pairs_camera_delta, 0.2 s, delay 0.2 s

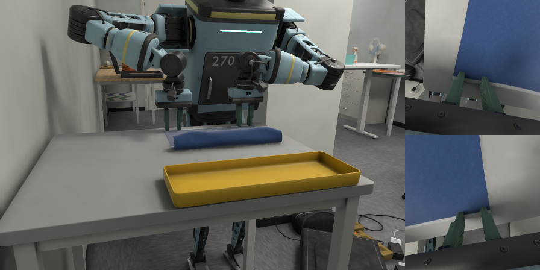R -98 -28 1024, -5 91 41, -97 6 -25, 29. L 147 -44 1089, -1 96 27, -96 7 -26, 29. Base. Camera 275, 1 -96 -28

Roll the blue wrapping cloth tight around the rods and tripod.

R: position x=+0 y=+3 z=+1 rotation rx=+0.4 ry=+0.0 rz=-0.1 grip=-7 | L: position x=+0 y=+3 z=+1 grip=-7 | base forward=+0 left=+0 turn_left=+0.0
